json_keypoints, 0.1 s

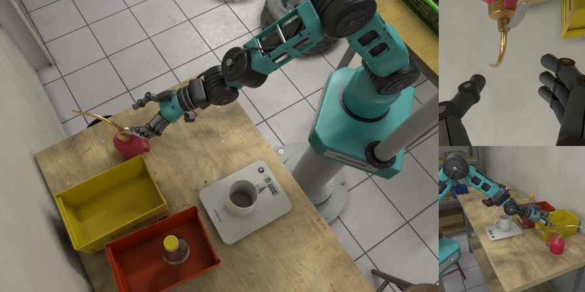R 590 388 193, 78 47 -41, -51 86 2, 56, tips 0 -36 122, 19 35 123, 0 35 123, -19 35 124. Camera 279 720 984, 11 -38 -92, -94 -35 3
{"arm": {"points": [496.4, 331.3, 242.1, 609.4, 355.8, 192.3, 570.3, 420.8, 193.5], "thumb": [0.0, -35.6, 122.2], "index": [19.3, 35.3, 123.3], "middle": [0.0, 35.0, 123.2], "ring": [-19.3, 35.2, 123.5]}}

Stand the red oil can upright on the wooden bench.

{"arm": {"points": [466.0, 328.3, 218.0, 583.7, 334.2, 168.1, 546.1, 415.0, 168.5], "thumb": [0.0, -42.8, 122.1], "index": [19.3, 41.8, 123.2], "middle": [0.0, 41.6, 123.0], "ring": [-19.3, 41.9, 123.4]}}
